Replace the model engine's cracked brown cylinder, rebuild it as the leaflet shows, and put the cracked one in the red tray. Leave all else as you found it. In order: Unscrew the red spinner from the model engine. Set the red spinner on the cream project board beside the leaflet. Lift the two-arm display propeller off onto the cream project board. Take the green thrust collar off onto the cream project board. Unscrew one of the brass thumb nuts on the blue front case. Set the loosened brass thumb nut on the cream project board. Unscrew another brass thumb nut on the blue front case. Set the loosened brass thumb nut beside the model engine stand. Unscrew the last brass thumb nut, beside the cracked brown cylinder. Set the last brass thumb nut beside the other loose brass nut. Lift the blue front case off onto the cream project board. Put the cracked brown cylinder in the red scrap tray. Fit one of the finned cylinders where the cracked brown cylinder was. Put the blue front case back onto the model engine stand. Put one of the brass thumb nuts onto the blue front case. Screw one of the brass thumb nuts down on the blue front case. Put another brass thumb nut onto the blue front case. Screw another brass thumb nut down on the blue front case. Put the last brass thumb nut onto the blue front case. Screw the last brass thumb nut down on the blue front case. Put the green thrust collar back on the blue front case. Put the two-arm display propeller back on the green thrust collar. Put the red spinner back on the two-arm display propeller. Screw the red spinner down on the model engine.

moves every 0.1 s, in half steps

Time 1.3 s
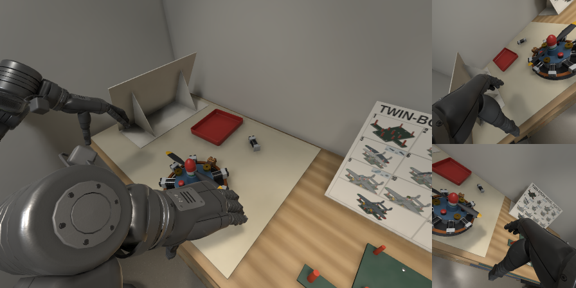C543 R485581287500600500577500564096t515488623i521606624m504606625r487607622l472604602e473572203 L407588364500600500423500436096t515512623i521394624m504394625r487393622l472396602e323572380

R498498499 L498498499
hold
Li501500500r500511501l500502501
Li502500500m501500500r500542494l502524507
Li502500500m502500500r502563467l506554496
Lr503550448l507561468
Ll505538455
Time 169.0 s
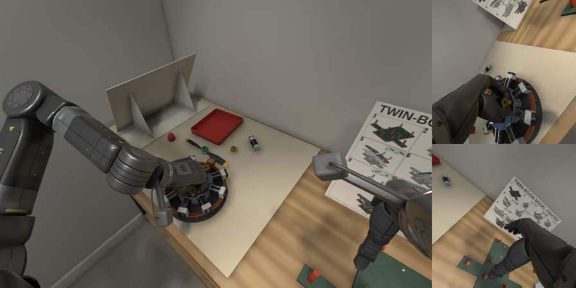C543 R553581284500600500567500575096t515488623i521606624m504606625r487607622l472604602e553572199 L472615328486597520418500443018t514471624i524438625m506438625r490459557l479459552e389554347

L502496501501434498500t501500500i500499500m500499500r501500500l500501501
L498496499500474500500t501500500
L497498498499516502500t501501500i500498500m500497500
L495498496499558502500t501501500i500497500m500497500
L492500497498588499500t500503500i500495500m500496500e408544519
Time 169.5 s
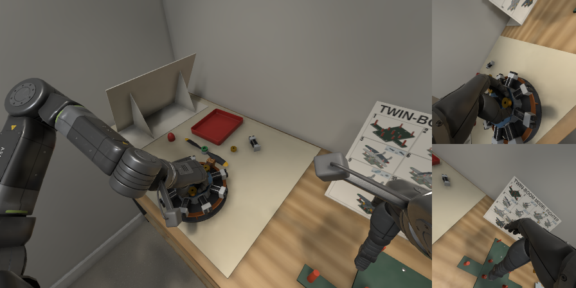C543 R553581284500600500567500575096t515488623i521606624m504606625r487607622l472604602e553572199 L472615328487597521414499448023t514473625i524435625m506435625r491459557l478460552e393552347

L493498499497598500500m500496500r500501501e400550518
L493500499498598503500t501502500r499500503l501501502
L496498499496594505500t501500500r499501503l501501505
L496498499498590506500t501497500i500501500m500501500r499501507
L497498500498588506500t501493500i500505500m500505500r500501506l500500505e481528505
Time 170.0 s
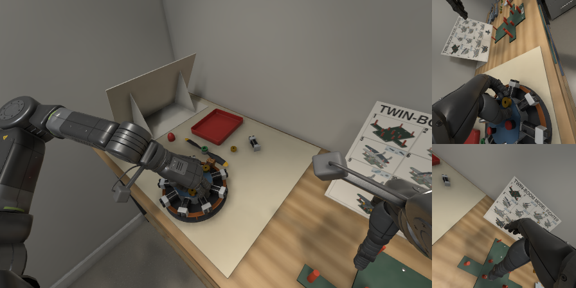C543 R553581284500600500567500575096t515488623i521606624m504606625r487607622l472604602e553572199 L471615328502597523404495528026t515474625i524432625m506432625r490460563l479461557e374564349

L497498500499590507500
L497498500501582506500t500494500i500505500m500505500
L498498499502568504500t499500499i500505500m500505500
L498498499502532501500t499497499i499501500m500501500
L498498499501490498500t499491498i499502499m500502499l500500499
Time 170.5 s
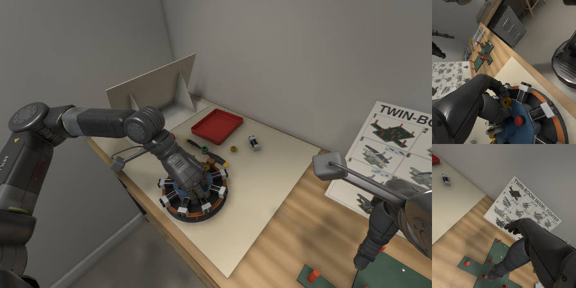C543 R553581284500600500567500575096t515488623i521606624m504606625r487607622l472604602e553572199 L471615328510597520431492572019t516472625i524438626m506438626r490460566l479461560e376569351

L498498499500450497500t500484496i499504498m500503498r500500497l501500498e483482492
L501498498499426494500t500482495i499507498m499506497l501500497
L502498497501416493500t501484495m499507497r500500497
L504496498501412493500m499508497r500500497l501500497
L504496498501410493500r500500497e527456491
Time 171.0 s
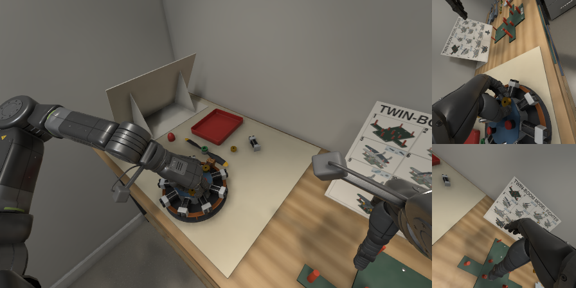C543 R552581284500600500566500575096t515488623i521606624m504606625r487607622l472604602e554572199 L471615328499597523401496513017t515469625i524438625m506437625r490460561l479461556e374563349

L503496500502408491500r500500497l500500498
L504494501505402494500m500507497r500500497l500500498
L504494501502396497500e599444481
L506492502501402498500r500499498l500499498
L503492502503420500500
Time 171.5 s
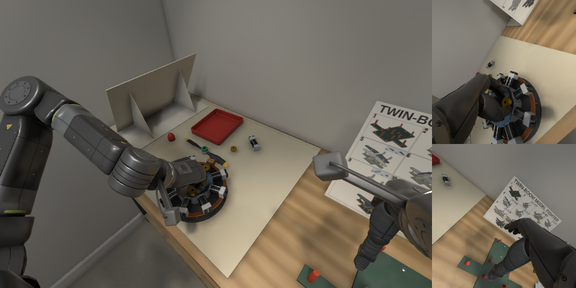C543 R553581284500600500567500575096t515488623i521606624m504606625r487607622l472604602e553572199 L472615328485597518423500436017t515470625i524439625m506437625r491460558l479461553e392551346

L502492501502446501500
L500492500502474501500t502484495r499499499l500499499
hold
hold
L499494502500500500500t503484495r500498499l500499499
